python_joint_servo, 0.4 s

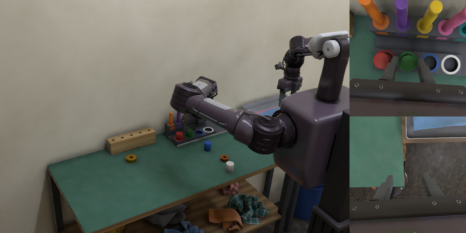R joints 135 45 -128 107 -78 27 137, 470 -250 191, 0 0 -100, 12 -99 0, 60. L joints 99 30 -111 84 -60 -12 147, 637 151 60, 42 2 -91, 5 -100 0, 40. Torso joints 664. Base. Camera -765 1017 1038, 76 -43 -49, -47 -88 4
right.servo_j([2.358, 0.793, -2.240, 1.870, -1.358, 0.473, 2.394])
right.gripper.move(0.060)
left.servo_j([1.721, 0.520, -1.938, 1.465, -1.051, -0.207, 2.560])
left.gripper.move(0.040)
torso.move(0.664)
base.move(0.000, 0.000, 0.000)

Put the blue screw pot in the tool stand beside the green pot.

right.servo_j([2.357, 0.794, -2.240, 1.871, -1.357, 0.472, 2.395])
left.servo_j([1.786, 0.560, -1.892, 1.611, -1.160, -0.219, 2.663])
left.gripper.move(0.048)
